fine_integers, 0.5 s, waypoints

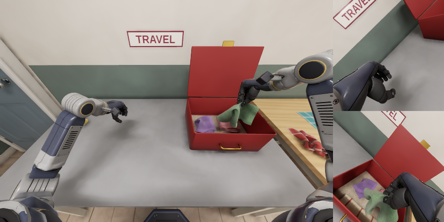R 504 -329 1108, 7 2 -100, 98 17 7, 2, tips 13 33 125, 21 50 125, 2 52 127, -13 48 122, -28 49 109. L 530 231 987, 13 -3 -99, -96 25 -13, 30, tips 15 -24 124, 21 -69 125, 4 -70 125, -12 -70 121, -27 -72 109. Base. Head 0 42. Camera 117 -4 1405, 74 0 -67, 0 -100 0
50408,-32930,110816,19912,23748,929,215,1306,3345,12536,2104,4971,12544,249,5151,12690,-1290,4817,12248,-2761,4895,10921,52977,23062,98691,-18741,24146,-1620,3031,1499,-2422,12414,2116,-6947,12537,415,-6958,12532,-1213,-6982,12114,-2731,-7191,10901,0,0,0,4,7334

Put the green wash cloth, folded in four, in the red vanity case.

50397,-32666,110924,19901,23723,896,0,1895,6750,11109,1903,3186,11781,459,4024,12110,-1248,4675,12192,-2752,4891,10921,52962,23292,98644,-18757,24159,-1670,3007,1486,-2348,12408,2128,-6999,12513,416,-6984,12517,-1210,-6988,12111,-2724,-7197,10898,-23,-3048,2,15,7334
